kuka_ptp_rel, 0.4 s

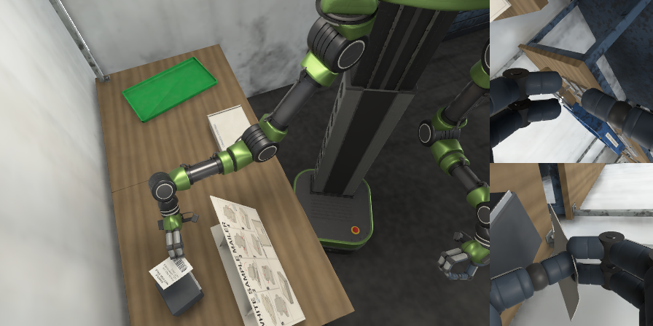R joints 54 32 66 32 -89 -73, 600 -619 182, 89 35 -30, 28 11 95, 0, tips 0 -5 127, 12 5 130, -12 6 130. L joints 12 -11 118 8 -69 -90, 527 199 126, 58 -62 -52, 26 75 -60, 14, tips 0 16 129, 12 -15 131, -12 -14 130. Torso joints 709. Base. Camera 779 -340 1114, -50 -12 -86, -14 99 -5

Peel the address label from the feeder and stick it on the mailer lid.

R: PTP_REL {A1 -0.08, A2 -0.09, A3 0.27, A4 -0.37, A5 -0.14, A6 0.25}
L: GRIP(14.0)
